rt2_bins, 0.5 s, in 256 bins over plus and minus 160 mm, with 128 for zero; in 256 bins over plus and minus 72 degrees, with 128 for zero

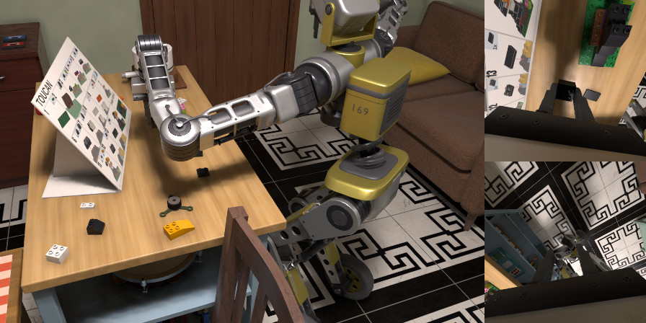R 270 -300 1026, 0 0 -100, -76 -65 0, 42. L 402 367 919, 0 1 -100, -61 -79 -1, 31. Base. Camera -429 1032 1509, 51 -64 -57, -78 -63 2

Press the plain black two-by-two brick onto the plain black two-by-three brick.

0 128 128 128 128 128 128 158 175 43 137 128 128 140 212 128 128 128
